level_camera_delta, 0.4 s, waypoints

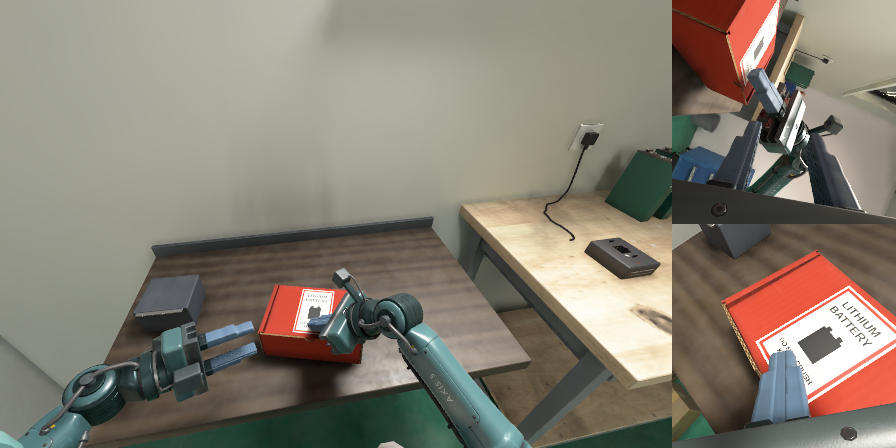R -43 515 356, -69 63 35, 45 -1 89, 0. L -154 454 283, 87 12 48, 2 -98 20, 40. Base. Head 10 36. Camera 616, 0 59 81, 100 0 0

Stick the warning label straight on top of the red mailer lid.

R556457495500500500547 L500500500500500500500 B500500500
